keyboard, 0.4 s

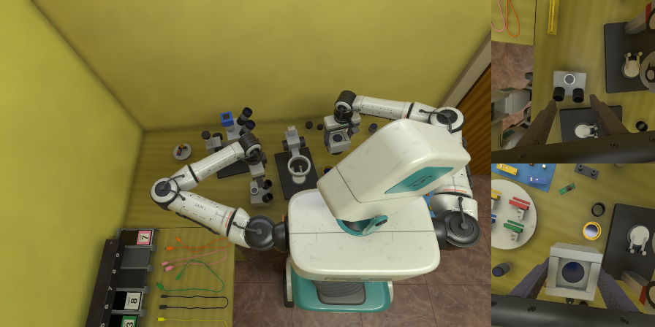R 223 1097 645, 0 100 -1, -99 0 -17, 83. L -114 1052 479, 0 100 0, -24 0 97, 68. Base. Camera 1240, -14 88 45, 99 16 0

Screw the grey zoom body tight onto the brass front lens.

R> a44 f2 s31 q26 x10
